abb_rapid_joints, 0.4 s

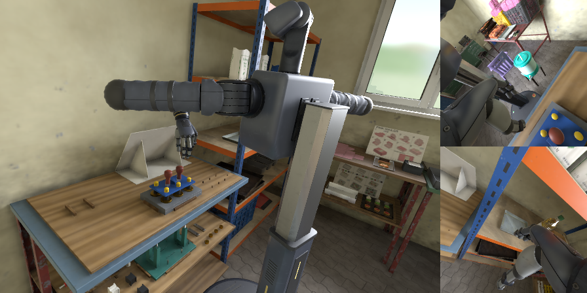R joints 99 107 -91 129 -100 62 -158, 391 -430 381, 0 0 -100, 100 5 0, 96, tips 15 -12 123, 21 106 124, 4 106 125, -13 107 122, -28 104 102. L joints 82 55 -94 120 112 -102 -119, 317 237 280, 0 0 -100, 99 -11 0, 60, tips 15 -10 125, 24 -84 125, 7 -84 126, -10 -40 66, -22 -40 59. Torso joints 867. Base. Camera -451 681 632, 72 -61 -33, -61 -79 12
T_ROB_R: MoveAbsJ [99.3,107.0,-91.4,128.7,-100.4,62.5,-158.3], vmax, fine, tool0;
T_ROB_R: g_MoveTo 96.0;
T_ROB_R: Set_thumb [15.0,-12.1,123.1];
T_ROB_R: Set_index [21.1,105.7,124.2];
T_ROB_R: Set_middle [4.0,106.3,125.3];
T_ROB_R: Set_ring [-12.5,106.7,121.6];
T_ROB_R: Set_little [-28.1,104.4,102.2];
T_ROB_L: MoveAbsJ [81.6,54.6,-93.9,119.5,112.4,-102.2,-119.3], vmax, fine, tool0;
T_ROB_L: g_MoveTo 59.6;
T_ROB_L: Set_thumb [14.9,-9.6,124.6];
T_ROB_L: Set_index [24.1,-84.3,125.4];
T_ROB_L: Set_middle [6.6,-84.0,125.8];
T_ROB_L: Set_ring [-9.9,-39.9,66.1];
T_ROB_L: Set_little [-21.6,-39.5,59.2];
Set_torso [866.7];
Set_base [0.0,0.0,0.0];

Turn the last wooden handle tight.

Stop;
